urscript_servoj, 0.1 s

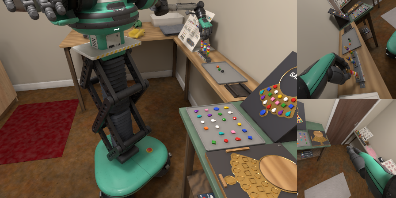R joints 66 111 -33 127 103 -76 25, 342 -377 1263, 0 0 -100, 100 0 0, 30, tips 55 104 74, 27 143 97, 5 153 102, -18 145 97, -40 123 85. L joints -45 49 72 52 97 -90 -97, 60 727 918, 1 0 -100, -93 38 -1, 4, tips 15 -37 124, 21 -61 126, 5 -51 124, -13 -51 122, -27 -53 109. Torso joints 352. Base. Camera 799 -507 1334, -62 57 -55, 70 72 -4
servoj([1.1538, 1.9320, -0.5813, 2.2118, 1.7902, -1.3206, 0.4309]) # right
rq_move(177) # right
set_thumb([0.055, 0.104, 0.074]) # right
set_index([0.027, 0.143, 0.097]) # right
set_middle([0.005, 0.153, 0.102]) # right
set_ring([-0.018, 0.145, 0.097]) # right
set_little([-0.040, 0.123, 0.085]) # right
servoj([-0.7920, 0.8538, 1.2518, 0.9017, 1.6851, -1.5695, -1.7008]) # left
rq_move(245) # left
set_thumb([0.015, -0.037, 0.124]) # left
set_index([0.021, -0.061, 0.126]) # left
set_middle([0.005, -0.051, 0.124]) # left
set_ring([-0.013, -0.051, 0.122]) # left
set_little([-0.027, -0.053, 0.109]) # left
set_torso([0.352])
set_base([0.000, 0.000, 0.0000])

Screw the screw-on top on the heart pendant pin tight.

servoj([1.1533, 1.9314, -0.5805, 2.2120, 1.7899, -1.3213, 0.4315]) # right
set_middle([0.005, 0.153, 0.101]) # right
set_ring([-0.018, 0.144, 0.098]) # right
servoj([-0.7884, 0.8614, 1.2461, 0.8899, 1.6841, -1.5737, -1.7099]) # left
rq_move(242) # left
set_thumb([0.015, -0.036, 0.124]) # left
set_index([0.021, -0.062, 0.126]) # left
set_middle([0.005, -0.053, 0.124]) # left
set_ring([-0.013, -0.053, 0.122]) # left
set_little([-0.027, -0.055, 0.109]) # left
set_base([0.000, 0.000, 0.0002])
